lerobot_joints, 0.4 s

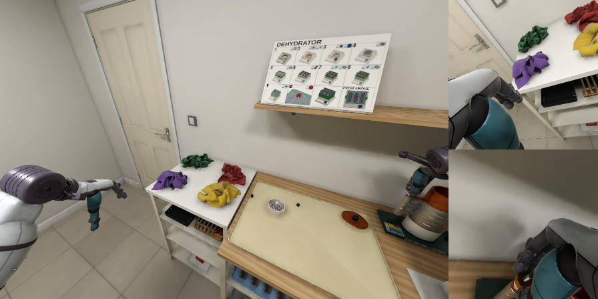R joints 65 54 -36 72 34 -79 48, 812 -652 222, 3 -2 -100, 72 -70 4, 19, tips 15 40 152, 35 77 154, 9 82 155. L joints -9 46 43 131 53 -91 15, 419 552 211, 0 0 -100, -98 -18 0, 119, tips 21 14 152, 30 -130 154, 6 -130 154. Torso joints 555. Base. Camera 136 23 684, 86 22 -47, 25 -97 0
{"right_j1.pos": 64.6, "right_j2.pos": 53.8, "right_j3.pos": -35.6, "right_j4.pos": 72.1, "right_j5.pos": 33.6, "right_j6.pos": -78.9, "right_j7.pos": 47.9, "right_grip.pos": 16, "right_thumb_x.pos": 15.2, "right_thumb_y.pos": 40.2, "right_thumb_z.pos": 152.2, "right_index_x.pos": 35.1, "right_index_y.pos": 76.9, "right_index_z.pos": 154.1, "right_middle_x.pos": 9.1, "right_middle_y.pos": 81.8, "right_middle_z.pos": 154.9, "left_j1.pos": -9.3, "left_j2.pos": 45.9, "left_j3.pos": 42.9, "left_j4.pos": 131.3, "left_j5.pos": 52.9, "left_j6.pos": -91.2, "left_j7.pos": 14.7, "left_grip.pos": 100, "left_thumb_x.pos": 21.4, "left_thumb_y.pos": 13.5, "left_thumb_z.pos": 151.9, "left_index_x.pos": 29.9, "left_index_y.pos": -129.6, "left_index_z.pos": 153.6, "left_middle_x.pos": 5.8, "left_middle_y.pos": -130.1, "left_middle_z.pos": 154.5, "t1.pos": 555.2, "forward.pos": 0.0, "left.pos": 0.0, "turn_left.pos": 0.0}

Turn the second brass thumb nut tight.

{"right_j1.pos": 64.7, "right_j2.pos": 53.8, "right_j3.pos": -35.7, "right_j4.pos": 72.0, "right_j5.pos": 33.3, "right_j6.pos": -79.3, "right_j7.pos": 48.3, "right_grip.pos": 19, "right_thumb_x.pos": 14.8, "right_thumb_y.pos": 37.7, "right_thumb_z.pos": 151.9, "right_index_x.pos": 34.5, "right_index_y.pos": 79.7, "right_index_z.pos": 153.6, "right_middle_x.pos": 9.4, "right_middle_y.pos": 84.1, "right_middle_z.pos": 154.7, "left_j1.pos": -9.3, "left_j2.pos": 45.9, "left_j3.pos": 42.9, "left_j4.pos": 131.3, "left_j5.pos": 52.9, "left_j6.pos": -91.1, "left_j7.pos": 14.7, "left_grip.pos": 100, "left_thumb_x.pos": 21.4, "left_thumb_y.pos": 13.5, "left_thumb_z.pos": 151.9, "left_index_x.pos": 29.9, "left_index_y.pos": -129.6, "left_index_z.pos": 153.6, "left_middle_x.pos": 5.8, "left_middle_y.pos": -130.1, "left_middle_z.pos": 154.5, "t1.pos": 555.3, "forward.pos": 0.0, "left.pos": 0.0, "turn_left.pos": 0.0}
